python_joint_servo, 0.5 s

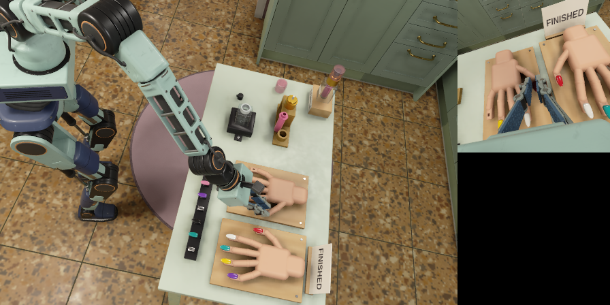R joints 45 57 -1 81 -104 -18 -94, 607 -476 48, 61 -22 -76, -34 -94 -1, 12. Torso joints 403. Camera 319 -789 1021, 20 45 -87, 98 -16 13
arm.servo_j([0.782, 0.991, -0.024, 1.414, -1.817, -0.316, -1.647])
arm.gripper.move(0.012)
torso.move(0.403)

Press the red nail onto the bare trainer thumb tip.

arm.servo_j([0.786, 0.991, -0.020, 1.416, -1.813, -0.314, -1.654])
arm.gripper.move(0.027)
